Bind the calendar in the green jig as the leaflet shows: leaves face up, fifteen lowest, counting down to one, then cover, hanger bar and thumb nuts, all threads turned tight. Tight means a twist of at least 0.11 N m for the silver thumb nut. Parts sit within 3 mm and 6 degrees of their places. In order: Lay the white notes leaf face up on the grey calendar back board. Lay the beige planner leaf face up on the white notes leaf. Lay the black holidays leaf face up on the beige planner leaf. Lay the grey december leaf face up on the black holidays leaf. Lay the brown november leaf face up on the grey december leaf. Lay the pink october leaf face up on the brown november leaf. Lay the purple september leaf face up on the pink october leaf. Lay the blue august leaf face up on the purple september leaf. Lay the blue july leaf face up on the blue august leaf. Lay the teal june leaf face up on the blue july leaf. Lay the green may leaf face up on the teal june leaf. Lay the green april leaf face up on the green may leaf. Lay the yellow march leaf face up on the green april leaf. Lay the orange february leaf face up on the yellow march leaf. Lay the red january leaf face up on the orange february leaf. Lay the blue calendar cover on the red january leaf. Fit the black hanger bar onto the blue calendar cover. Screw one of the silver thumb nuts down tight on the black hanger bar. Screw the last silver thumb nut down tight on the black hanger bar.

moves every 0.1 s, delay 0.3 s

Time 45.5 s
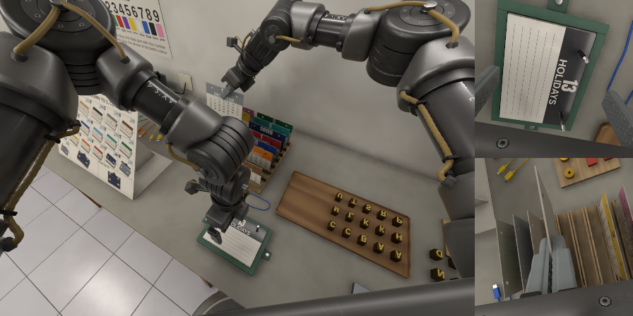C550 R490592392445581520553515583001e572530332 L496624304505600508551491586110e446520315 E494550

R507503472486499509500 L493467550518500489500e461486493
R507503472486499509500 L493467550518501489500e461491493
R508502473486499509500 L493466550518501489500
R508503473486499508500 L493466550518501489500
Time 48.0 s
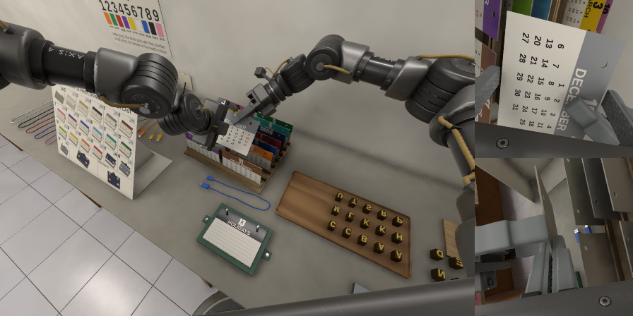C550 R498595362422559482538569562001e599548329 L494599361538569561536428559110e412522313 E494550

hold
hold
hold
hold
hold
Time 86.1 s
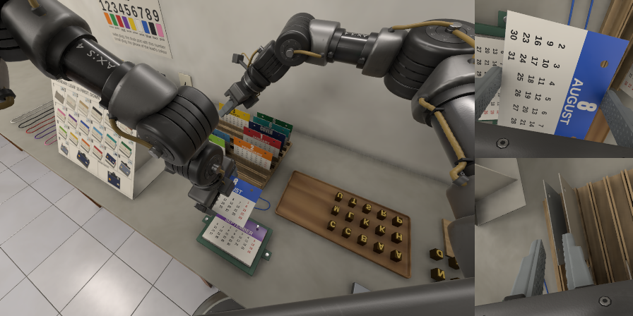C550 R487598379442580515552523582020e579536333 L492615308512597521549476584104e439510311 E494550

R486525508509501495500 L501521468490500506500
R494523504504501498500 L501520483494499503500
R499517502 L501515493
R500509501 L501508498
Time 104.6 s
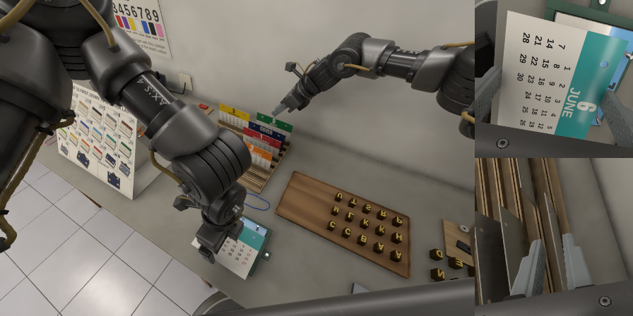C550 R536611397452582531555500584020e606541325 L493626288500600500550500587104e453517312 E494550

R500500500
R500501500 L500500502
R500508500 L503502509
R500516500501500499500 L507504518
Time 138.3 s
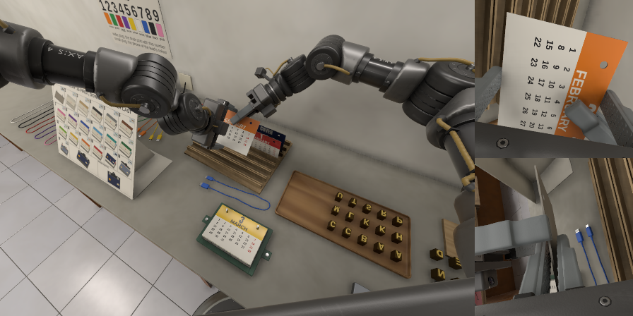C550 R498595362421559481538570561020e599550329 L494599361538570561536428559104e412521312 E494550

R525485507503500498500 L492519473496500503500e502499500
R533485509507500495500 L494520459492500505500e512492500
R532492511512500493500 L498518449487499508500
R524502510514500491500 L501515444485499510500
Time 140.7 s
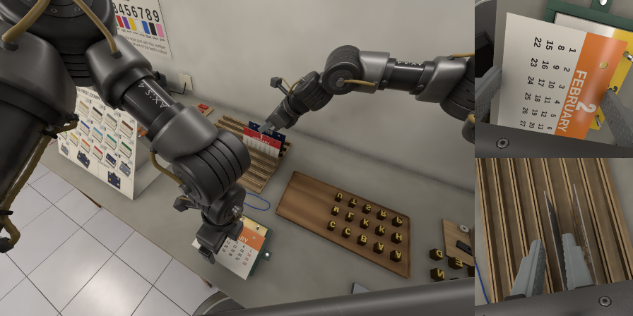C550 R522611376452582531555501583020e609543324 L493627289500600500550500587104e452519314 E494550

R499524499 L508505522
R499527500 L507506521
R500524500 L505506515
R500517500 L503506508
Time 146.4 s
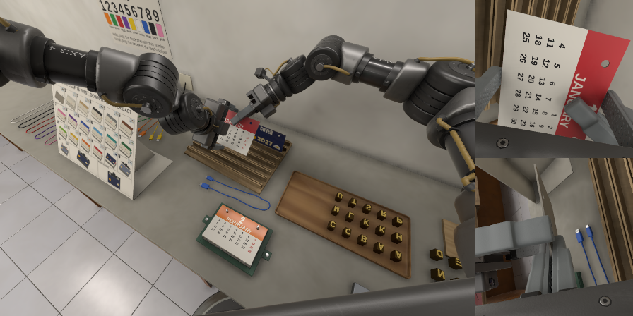C550 R498595362421559481538570561001e599550329 L495599361538570560537429560105e413521312 E494550

hold
R500500499500500500519 L500500499500500500504
hold
hold
L500499500
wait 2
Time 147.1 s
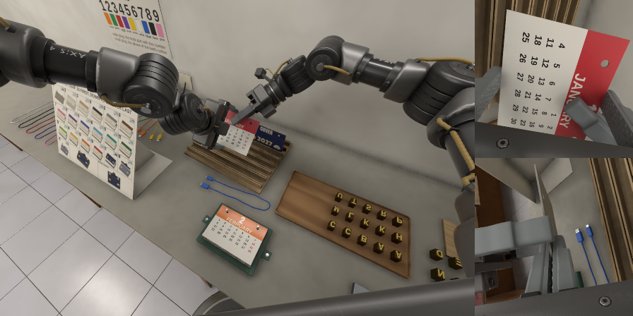C550 R498595362421559481538570561015e599550329 L495599361538570560537429560104e413521312 E494550

R505496501 L497504495
R515489504 L494512487
R526484508503500498500 L492519474496499502500
R534485512507500495500 L494521460492499505500e513492500
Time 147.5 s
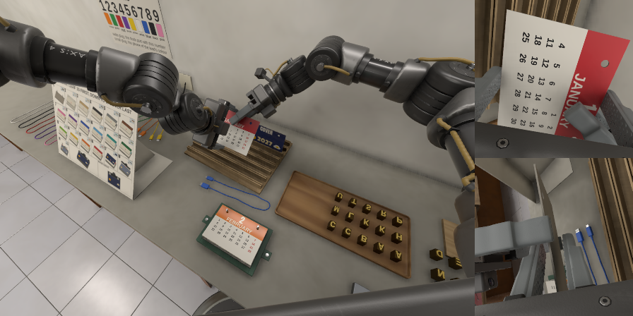C550 R498595362421559481538570561020e599550329 L494600361538570560537429560104e413521312 E494550

R534492515512500493500 L497519448487499508500
R527503515514500491500 L500516443485500510500
R520511515515501490500 L502513443483499511500
R515514516516501490500 L501512444483499511500e537480498
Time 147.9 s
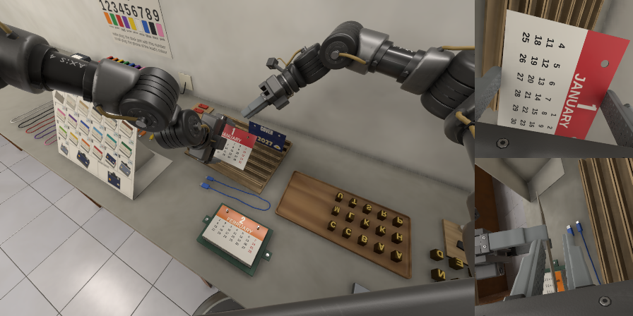C550 R510589367424564487541562566020e605543326 L492607347534577554540436566104e416519312 E494550

R515514516516501490500 L500512444483499510500e536483497
R515513515516500489500 L501511443483499510500e534487497
R516513514516501489500 L501511442483499510500e533493497
R516512515517501490500 L502511441483499510500e533496498
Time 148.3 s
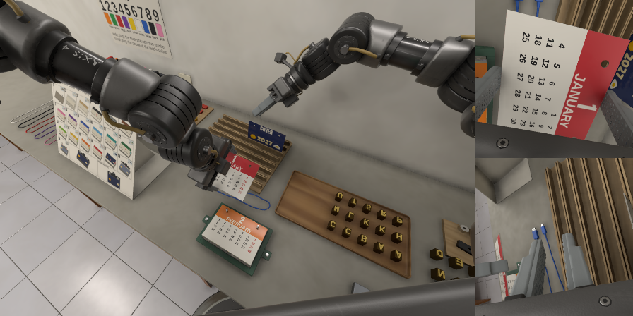C550 R517594373433575502549541577020e607539324 L492612325522591536546458578104e429512312 E494550

R516515515516501490500 L501513442483500510500e533501499
R516519516516501490500 L501515442483500510500
R513523513513501491500 L501518453485500509500
R509527508509501494500 L501522468490499506500
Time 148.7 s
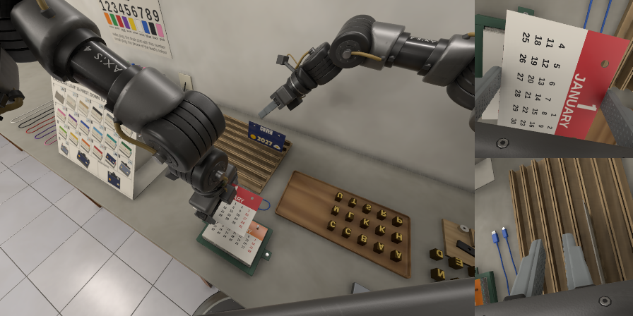C550 R523600379444581520553516583020e608537324 L493617303509598515549482585104e442510311 E494550

R503523504504500497500 L501520484494499503500
R501517502502500499500 L500515493
R499508501 L499508498
R500503499
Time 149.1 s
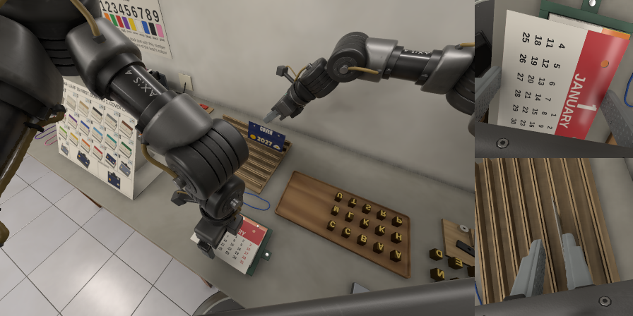C550 R527609383452582531555501584020e609541324 L493624289500600501549499587104e451517313 E494550

R500500499
hold
hold
R500508501498500500500 L504503509
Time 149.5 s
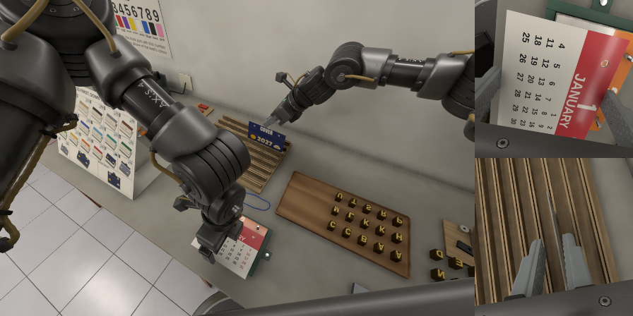C550 R527611383452582532555500584020e609542324 L493626288500600500549500587104e452519314 E494550

R500516501498500501500 L508505518500501500500
R500525501498500501500 L510507523
R500528501 L509507521
R500524500 L506507514
R500517499 L503507507
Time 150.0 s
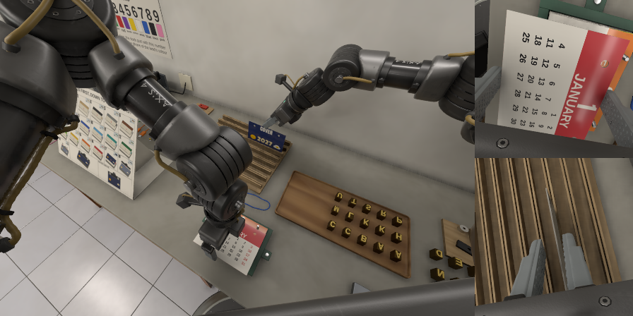C550 R527615383451582530555502584020e608546325 L495628293500600500550500587104e451521314 E494550

R500509499 L501507502
R500505499500500500480 L500507500
L500506500
R500501500 L500507500
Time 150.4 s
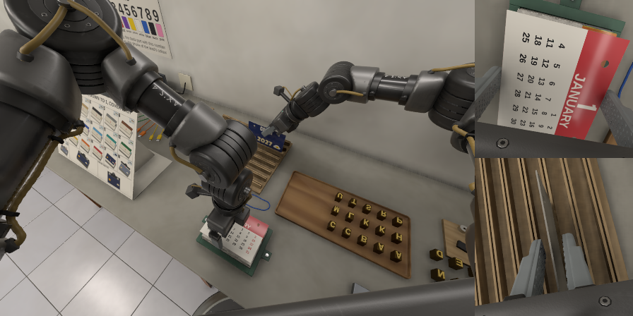C550 R527624383451582530555502584020e608550325 L497631298500600500550500587104e451524315 E494550

L500509500e503505501
L500510499
L500507500
L500504500500500499510
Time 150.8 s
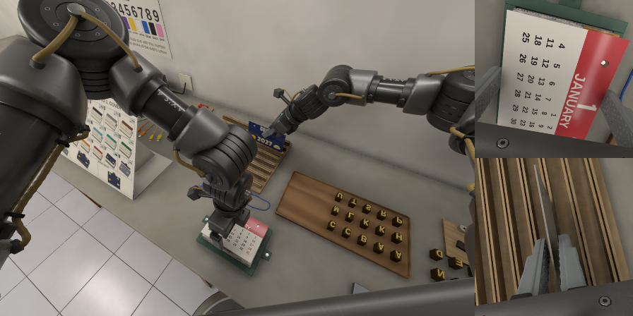C550 R527625383451582530555503584001e608551325 L497633298500600500550500587104e452526316 E494550

hold
hold
hold
R500499500
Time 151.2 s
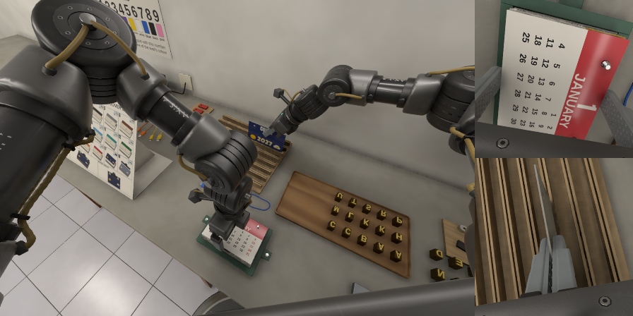C550 R527625383451582530555503584001e608551325 L497636298500600500550500587110e452528316 E494550

R500493500
R500484500
R500469500
R499456500e502471497 L500498500
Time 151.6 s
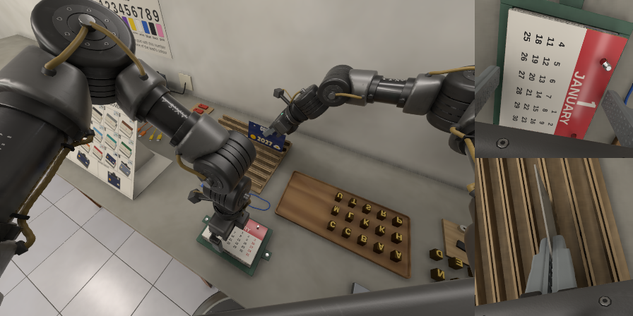C550 R527624383451582529555503584001e608550325 L497636298501600500550500587110e452528316 E494550

R499448500 L500490499
R499448499 L500480501501500500500
R496450496498500501500 L498466508503500499500
R491455493495500503500 L497457518507500497500
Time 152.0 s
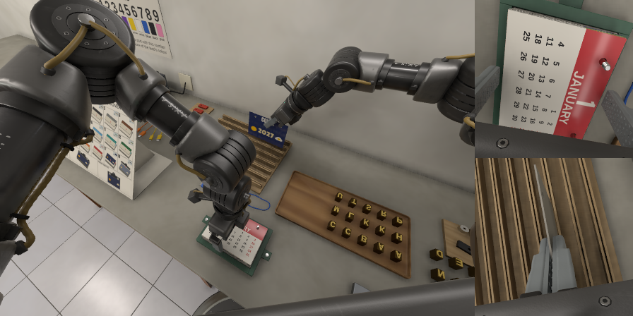C550 R527609383451582530555502584001e608541324 L497635298501600500550500587110e452527316 E494550

R484471489490499506500 L495458532511500493500e472463489
R478490485487499508500 L494466543515501491500
R475502483485499509500 L493471551517501490500
R475505483484499510500 L494472552518501489500
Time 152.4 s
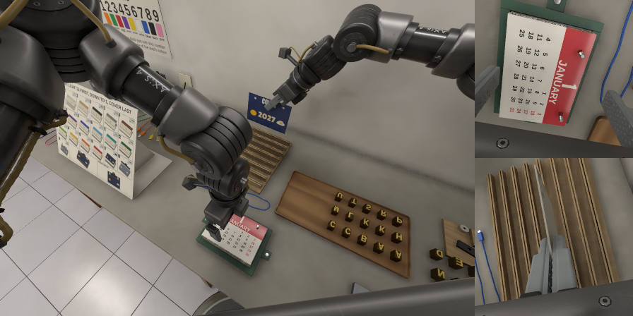C550 R524592381448582525554510583001e607532323 L496620304505600508550490586110e445514313 E494550

R475503483484499510500 L494471550518501489500
R476503482485500510500 L493470549518500489500e464492493
R475502482485499510500 L493469550518500490500e464496494
R476503482485499510500 L493470550518500490500e464502495
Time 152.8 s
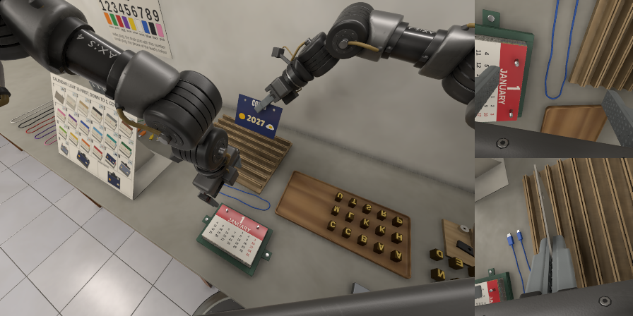C550 R515593374437578507551534579001e604537325 L494609324519593530548464580110e431509310 E494550

R475503483485499510500 L494471550518501490500e463509497
R476503484485500510500 L494474549517501490500e465513498
R480502487488500508500 L498486541513500492500e477517502
R485501489491499506500 L503499531509500495500e490519506
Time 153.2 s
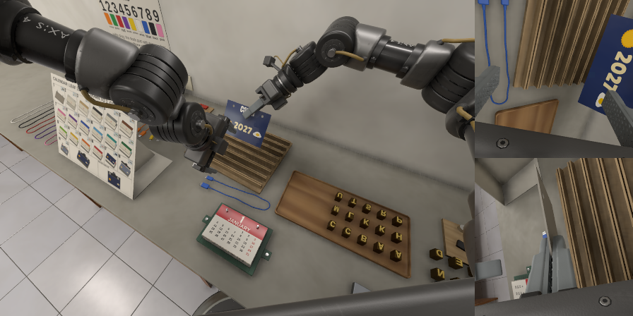C550 R505594367428568491544555571001e601544328 L491597344531580551542440568110e417509308 E494550

R492500493494499504500 L506507519e499516507
R496500496496500503500 L506506511e502510505
Le502504502
L501501500500500499500
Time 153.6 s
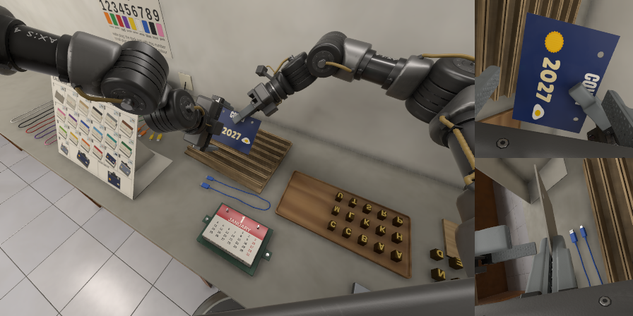C550 R499595363422560482538568562001e599549329 L492594357537570561537428559110e411515310 E494550

L500500499
hold
hold
R500500500 L503505503
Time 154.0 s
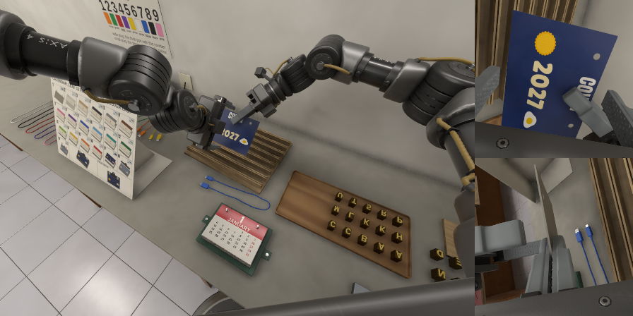C550 R498594362421559481538570561001e599550329 L492595358538569561536428559110e411516310 E494550

L505509506
L506510507
L504507506
L503505504
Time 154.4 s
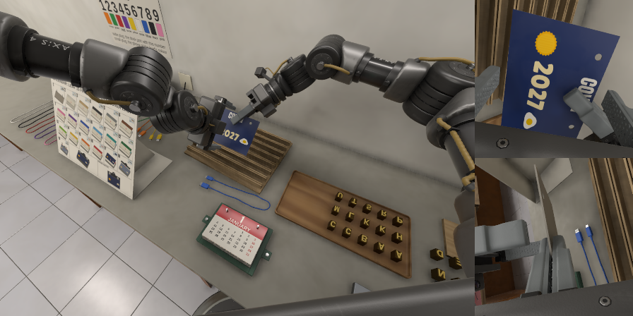C550 R498594362421559481538570561001e599550329 L493597359538570561536428559110e412518311 E494550

hold
hold
L500500500
L500500500500500500487
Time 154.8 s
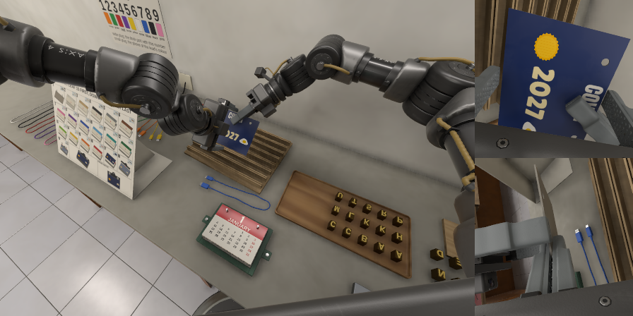C550 R498595362421559481538570561001e599550329 L495599361538570561536428559110e413520312 E494550

hold
hold
hold
hold
hold
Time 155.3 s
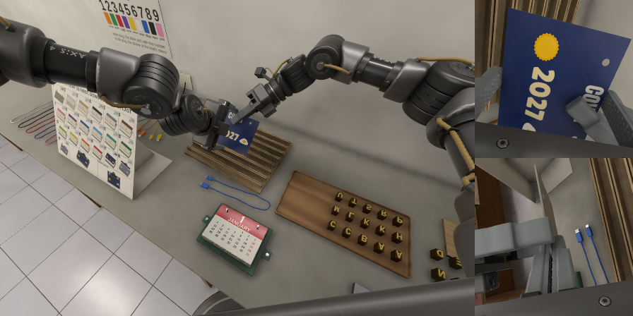C550 R498595362421559481538570561001e599550329 L495599361538569561536428559105e413520312 E494550

hold
hold
R500500500500500500519
hold
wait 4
